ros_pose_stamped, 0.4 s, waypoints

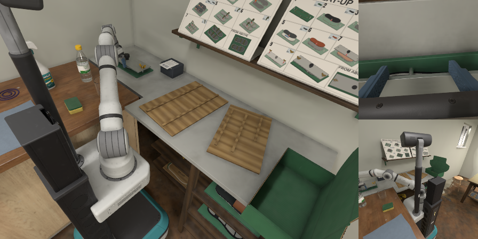R 497 601 42, 21 0 -98, -4 100 -1, 99. Base. Camera -182 -516 711, 57 46 -68, 68 -73 8
pose: {position: {x: 0.4974, y: 0.6011, z: 0.0416}, orientation: {x: -0.019, y: 0.994, z: -0.002, w: 0.103}}
gripper: {position: 0.0993}
base: {forward: 0.0000, left: 0.0000, turn_left: 0.000}

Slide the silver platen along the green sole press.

pose: {position: {x: 0.5290, y: 0.5995, z: 0.0423}, orientation: {x: -0.014, y: 0.990, z: 0.000, w: 0.142}}
gripper: {position: 0.0997}
